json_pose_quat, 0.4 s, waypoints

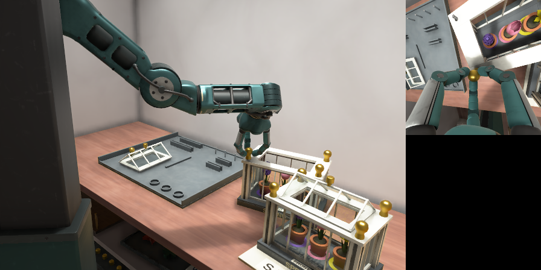R 275 -508 188, 33 0 -95, -94 -2 -33, 19, tips 0 -17 153, 16 9 152, -15 9 152. Base. Camera -649 -270 573, 94 -10 -34, -10 -100 2
{"arm": {"position": [0.275, -0.508, 0.188], "rotation": [0.114, -0.705, 0.689, -0.120], "gripper": 0.019, "thumb": [0.000, -0.017, 0.153], "index": [0.016, 0.009, 0.152], "middle": [-0.015, 0.009, 0.152]}, "base": [0.000, 0.000, 0.000]}

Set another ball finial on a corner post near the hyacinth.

{"arm": {"position": [0.276, -0.508, 0.188], "rotation": [0.109, -0.673, 0.720, -0.125], "gripper": 0.004, "thumb": [0.000, -0.008, 0.149], "index": [0.004, 0.003, 0.146], "middle": [-0.003, 0.004, 0.146]}}
